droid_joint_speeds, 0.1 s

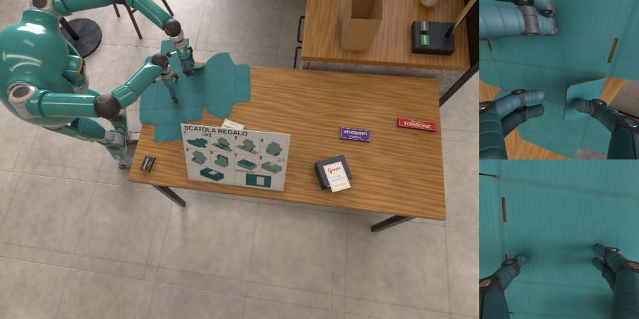R joints 104 36 -88 74 -85 76 141, 555 -50 18, -1 1 -100, -13 99 1, 102, tips 0 -60 145, 12 59 146, -12 60 146. L joints 103 36 -83 59 -79 63 131, 650 35 50, 16 -28 -95, 4 96 -28, 40, tips 0 29 130, 12 -28 130, -12 -28 130. Torso joints 436. Base. Camera 943 -912 1364, -6 34 -94, 100 -5 -8

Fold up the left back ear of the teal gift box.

[0.00, -0.01, 0.00, -0.01, 0.00, 0.00, -0.01, 0.31, 0.000, 0.000, 0.000, 0.000, 0.000, 0.000, 0.000, 0.000, 0.000, -0.02, -0.34, -0.13, -0.31, -0.12, 0.02, 0.04, 0.69, 0.000, 0.000, 0.000, 0.000, 0.000, 0.000, 0.000, 0.000, 0.000, 0.000, 0.000, 0.000, 0.00]
